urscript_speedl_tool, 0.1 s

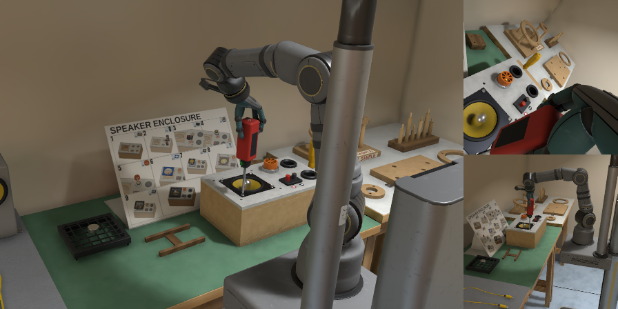R 62 419 1171, 1 100 -2, 79 1 61, 36, tips 5 12 104, 19 59 105, 4 62 105. Base. Camera 729, 2 38 92, 100 -5 0

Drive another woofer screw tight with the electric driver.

speedl(in_tool([0.002, 0.001, -0.005, -0.03, -0.06, -0.68]), a=5)
rq_move(188)
set_thumb([0.000, 0.000, 0.000])
set_index([0.000, 0.000, 0.000])
set_middle([0.000, 0.000, 0.000])
set_base([0.000, 0.000, 0.00])
